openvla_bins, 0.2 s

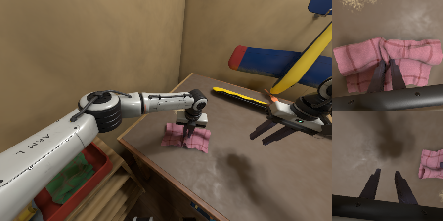R 379 115 450, -13 66 74, -90 -39 19, 39. L 112 133 598, 0 67 75, 99 11 -10, 15. Base. Head 0 45. Camera 1311, 0 -71 -71

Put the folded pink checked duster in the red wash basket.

128 128 128 128 128 128 77 128 128 128 128 129 127 16 128 128 128 128 128
